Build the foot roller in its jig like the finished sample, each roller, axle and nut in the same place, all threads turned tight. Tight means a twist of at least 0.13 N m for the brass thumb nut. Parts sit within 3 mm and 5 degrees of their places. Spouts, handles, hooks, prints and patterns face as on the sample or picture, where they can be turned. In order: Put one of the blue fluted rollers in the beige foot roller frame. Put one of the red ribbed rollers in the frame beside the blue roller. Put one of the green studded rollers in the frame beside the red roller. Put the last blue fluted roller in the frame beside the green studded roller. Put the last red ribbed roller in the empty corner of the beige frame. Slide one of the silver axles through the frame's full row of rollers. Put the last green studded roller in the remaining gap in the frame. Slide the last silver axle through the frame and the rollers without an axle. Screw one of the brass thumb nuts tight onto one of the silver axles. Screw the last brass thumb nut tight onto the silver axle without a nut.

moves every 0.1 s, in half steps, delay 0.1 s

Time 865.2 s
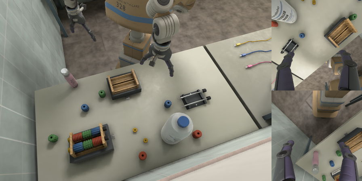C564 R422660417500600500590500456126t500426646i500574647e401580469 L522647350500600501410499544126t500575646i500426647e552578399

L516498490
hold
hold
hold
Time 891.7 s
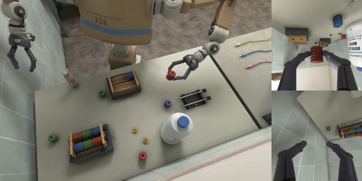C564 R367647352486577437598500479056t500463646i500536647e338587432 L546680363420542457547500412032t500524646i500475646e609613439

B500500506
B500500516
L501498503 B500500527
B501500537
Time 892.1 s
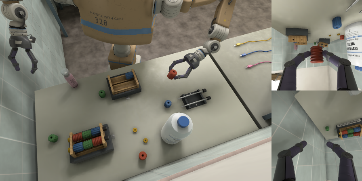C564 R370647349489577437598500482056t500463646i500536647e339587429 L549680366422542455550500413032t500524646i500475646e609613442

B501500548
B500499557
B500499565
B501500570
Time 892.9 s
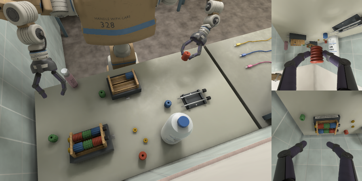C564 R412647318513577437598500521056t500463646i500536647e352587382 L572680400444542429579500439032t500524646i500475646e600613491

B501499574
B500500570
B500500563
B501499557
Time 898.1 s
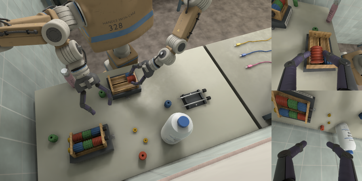C564 R461647304535577446584500555056t500463646i500536647e384587341 L490687362428569491469480593032t500524646i500475646e561602411

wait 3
L501496504
L503496505
L503498505498500499500
hold
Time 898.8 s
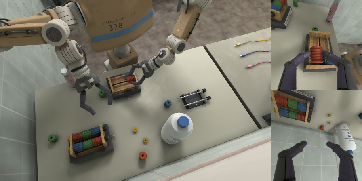C564 R461647304535577446584500555056t500463646i500536647e384587341 L490687362428569491469480593032t500524646i500475646e561602411

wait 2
L501498504
L501502504
L501508504500502500500
L499516504
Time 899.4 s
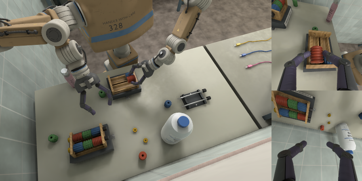C564 R461647304535577446584500555056t500463646i500536647e384587341 L490688363429569491469481593032t500524646i500475646e561602411

L499522504
L501526503499500502500
L503524503
L503522505
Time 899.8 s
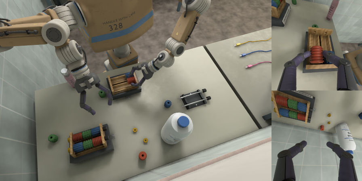C564 R461647304535577446584500555056t500463646i500536647e384587341 L490693363428569492470480593032t500524646i500475646e560606409

L503520505
L505516504
L505510504
L503506503
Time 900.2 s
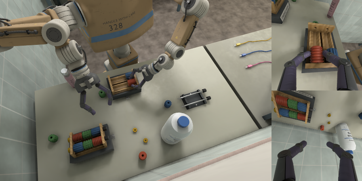C564 R461647305535577446584500555056t500463646i500536647e384587341 L490698363428569492470480593032t500524646i500475646e560610409

L501504503
Lt500492498i500512497
Lt500497499i500504499
Lt500501500i500499500
Lt500503500i500497500
Lt500503500i500497500
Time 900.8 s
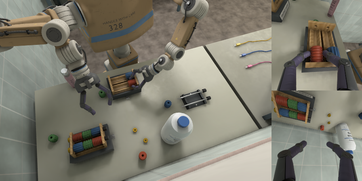C564 R461647304535577446584500555056t500463646i500536647e384587341 L491699363428569492470480593034t500525646i500474646e560611409

hold
Lt500502500i500499500
Li500501500
Lt500502500i500501500
hold
Lt500502500
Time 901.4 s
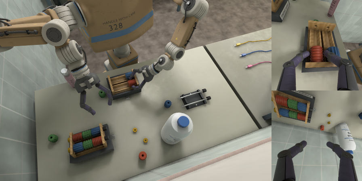C564 R461647304535577446584500555056t500463646i500536647e384587341 L491699363428569492470480593039t500528646i500472646e560611409

hold
Lt500502500
R501496503
R503492497504504499500 L501490504t500502500
R507486492513506500500 L501480503
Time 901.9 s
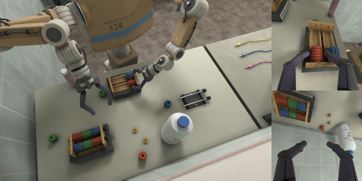C564 R461647304535577447584499554056t500463646i500536647e385586341 L491699363428569492470480593041t500529646i500472646e561611409

R510480488521510498500 L503468499
R510480488530516497500 L507456498498496499500t500506500i500493500
R502492501539522497500e523480501 L517452486496486499500t500507500i500492500
R491504514544524495500e516484503 L529450474496474499500i500492500
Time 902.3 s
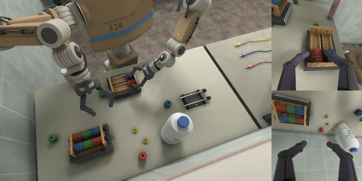C564 R462644302531586459589489544056t500463646i500536647e388584340 L492692362429569489467481593046t500533646i500470646e562606410

R479522533545524495500 L544456461494462498500
R468540547547524496500 L556464450490452497500
R465552552547524496500 L566472445488448498500e535490523
R467556550547524498500 L572478445488446498500e535496523
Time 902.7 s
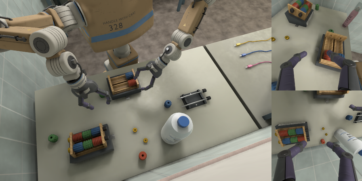C564 R457651310529595486595474520056t500463646i500536647e388585340 L503683351437569464440487579056t500537646i500464646e567599415

R470560549547524498500 L577486449489444496500e526502517
R470562547547524496500 L580492454489444496500e529514515
R469566545547524496500 L581502463489444496500e524522510
R472566543545524497500 L581514471489444496500e514526502
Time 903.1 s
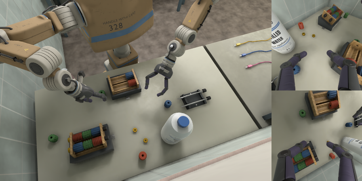C564 R450666320531594515595470492056t500463646i500536647e382595338 L521681339460566436413494548057t500537646i500464646e574599419

R472570543547524498500 L574530484489444496500e515546498
R473570540545524495500 L563544499489444496500e507556492
R473570538545524495500 L547560517489444496500e488566477
R473572538545524495500 L528572530489446496500e474576469
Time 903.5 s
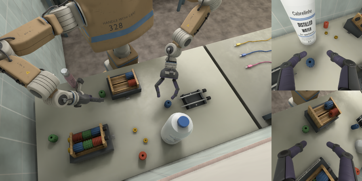C564 R443684331540581543589477461056t500463646i500536647e376609338 L538691336497559420400499503057t500537646i500464646e577611418

R475574538547526496500 L511568537489450496500e465590472
R476574536545524495500 L498560539490456497500
R480566531539522497500e506560494 L492544533495470496500
R483556528534518498500 L491526522497482497500
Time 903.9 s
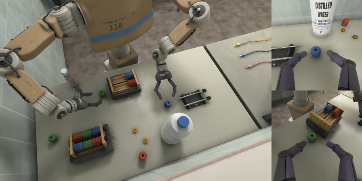C564 R439698337549564559581490442056t500463646i500536647e376617337 L540703343522554419403500474057t500537646i500464646e572626415

R487538521524512497500 L494512513498490499500
R491524514513508498500 L498506508
R497510510506506500500
R501502504
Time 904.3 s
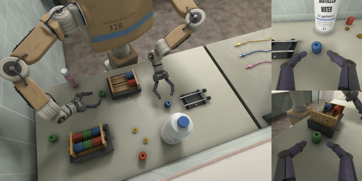C564 R436706341556553564576499435056t500463646i500536647e377626336 L539706345527553420405500468057t500537646i500464646e570635415

R501498503500500500500
hold
hold
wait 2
R505496506
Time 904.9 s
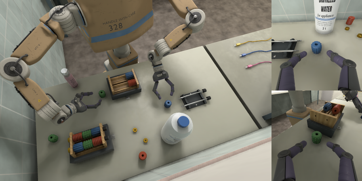C564 R436706341556553564575500434056t500463646i500536647e377627336 L539706345527553420405500468057t500537646i500464646e570635415

hold
hold
hold
R505500506t500501500i500498500
R507506511t500505499i500493499
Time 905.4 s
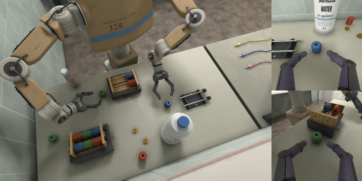C564 R437706341556553564575500434056t500463646i500536647e377627336 L539706345527553420405500468057t500537646i500464646e570635415

R512512514t500503500i500497500
R515516519t500505499i500494499
R518518522t500500501i500501500
R518518522
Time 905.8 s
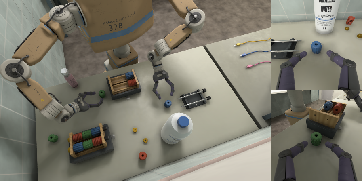C564 R440710344556553564575500434047t500467645i500531646e378629336 L539706345527553420405500468057t500537646i500464646e570635415

R515514519
R512510516t500499500
R509504511
R504500508
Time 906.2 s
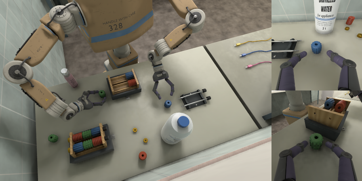C564 R443713348556553564575500434050t500466646i500532646e378631336 L539706345527553420405500468057t500537646i500464646e570635415

hold
hold
R501498503t500505500i500496501
hold
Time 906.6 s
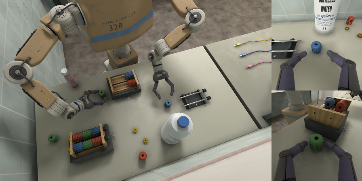C564 R443713348556553564575500434049t500467646i500532646e378631336 L539706345527553420405500468057t500537646i500464646e570635415

Rt500505500i500495500
Rt500506500i500494500
Rt500506500i500494500
Rt500506500i500495500
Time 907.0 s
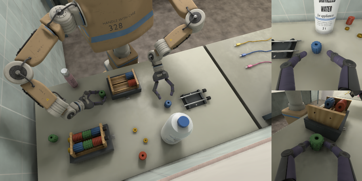C564 R443714348556553564575500434038t500473646i500527647e378632336 L539706345527553420405500468057t500537646i500464646e570635415

Rt500502499i500498499
Rt500505498i500491497
Rt500509497i500485495
Rt500512496i500482494
hold
